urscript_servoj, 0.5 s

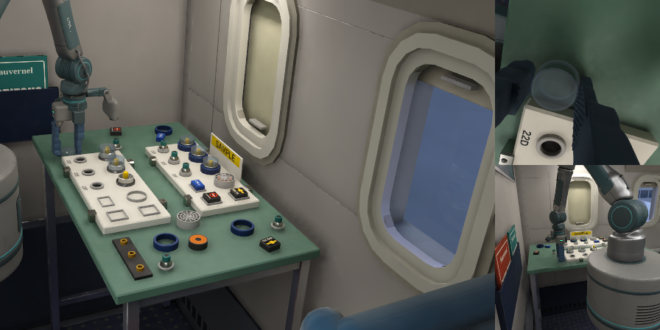R joints -35 35 128 0 17 122, 371 237 22, 0 0 -100, 100 5 0, 45. Torso joints 159. Base. Camera -18 -1403 755, 47 78 -41, 88 -47 9
servoj([-0.6086, 0.6049, 2.2328, -0.0004, 0.3048, 2.1277])
rq_move(127)
set_torso([0.159])
set_base([0.000, 0.000, 0.0000])

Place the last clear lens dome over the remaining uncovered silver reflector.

servoj([-0.5624, 0.4726, 2.2483, -0.0001, 0.4214, 2.0812])
rq_move(136)
set_base([0.000, 0.000, 0.0001])
